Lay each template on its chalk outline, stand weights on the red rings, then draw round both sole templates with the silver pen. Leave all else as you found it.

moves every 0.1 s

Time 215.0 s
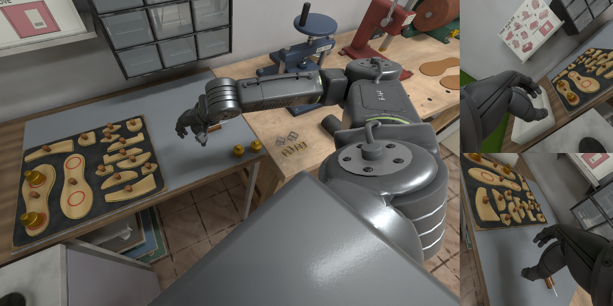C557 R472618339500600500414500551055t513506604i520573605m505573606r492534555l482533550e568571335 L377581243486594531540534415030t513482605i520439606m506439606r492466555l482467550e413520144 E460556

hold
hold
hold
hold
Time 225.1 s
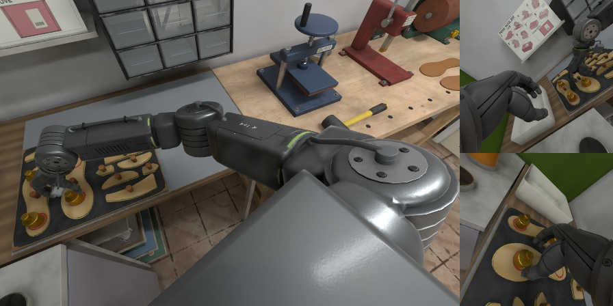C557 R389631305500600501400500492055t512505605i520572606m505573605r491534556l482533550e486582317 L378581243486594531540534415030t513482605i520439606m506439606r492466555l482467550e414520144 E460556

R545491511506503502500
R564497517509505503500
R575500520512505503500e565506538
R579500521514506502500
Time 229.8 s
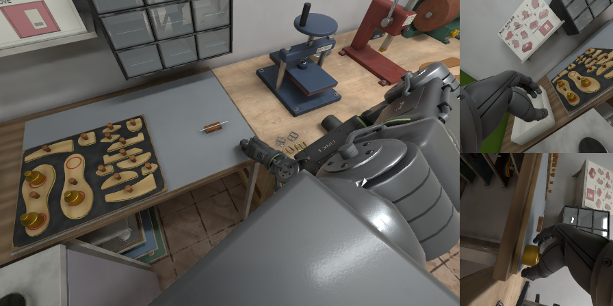C557 R520644351513558580404486526055t512505605i520572606m505573605r491534556l482533550e588567322 L377581243486594531540534415030t513482605i520439606m506439606r492466555l482467550e413520144 E460556

Rt500502500i500496500m500495500
Rm500495500
Ri500496500m500495500
Rt500502500i500496500m500495500
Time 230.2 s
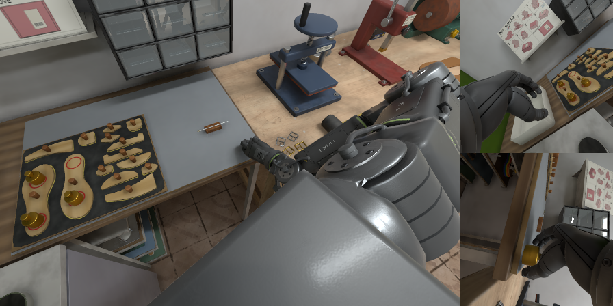C557 R520644351513558580404486526048t512507605i520568606m505567605r491534556l482533550e588567322 L377581243486594531540534415030t513482605i520439606m506439606r492466555l482467550e413520144 E460556

Ri500495500m500495500
Rt500502500i500495500m500495500
Rt500502500i500494500m500495500
Rt500503500i500494500m500495500
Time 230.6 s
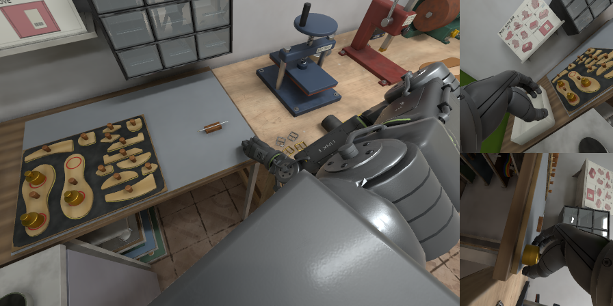C557 R520644351513558580404486526040t512509605i520561606m505561606r491534556l482533550e588567322 L377581243486594531540534415030t513482605i520439606m506439606r492466555l482467550e413520144 E460556

Ri500494500m500497500
Rt500504500i500494500m500500499
Rt500505500i500499500m500501500
Rt500503499i500497499m500498499
Rt501510498i499494498m500494499r500500498l501500499
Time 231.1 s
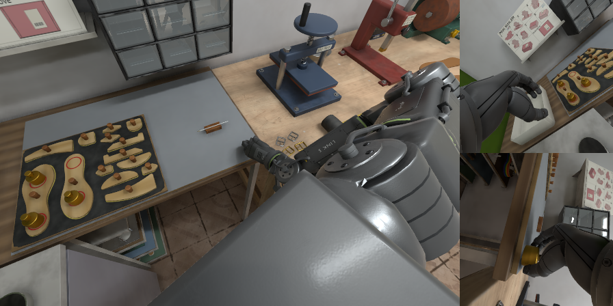C557 R520644351513558580404486526035t512511605i520558606m505560605r491534556l482533550e588567322 L377581243486594531540534415030t513482605i520439606m506439606r492466555l482467550e413520144 E460556

Rt502516497i499490497m500491497l501500498
Rt502519496i499490497m500491497r500500497
Rt502519496i499488497m500491497l501500498
Rr500500498l501500498
Rr500500498
Rr500500498l500500498
hold
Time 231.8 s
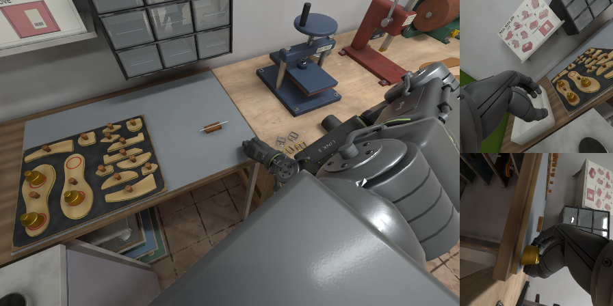C557 R520644351513558580404486526032t513512604i520556605m506557605r492534551l483533545e588567322 L377581243486594531540534415030t513482605i520439606m506439606r492466555l482467550e413520144 E460556

Ri498489497r500500498l500500498
hold
hold
R495485499r500501498l500501499
R487472498
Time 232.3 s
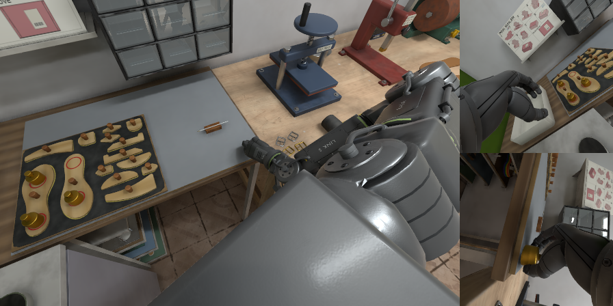C557 R520643351513558580404486526032t514512604i520557605m506557605r492534549l482534544e588566322 L377581243486594531540534415030t513482605i520439606m506439606r492466555l482467550e413520144 E460556

R466464496500497500500
R446467493500494500500e482509513
R429477491500492500500e468525520
R422487490500490500500e456532524
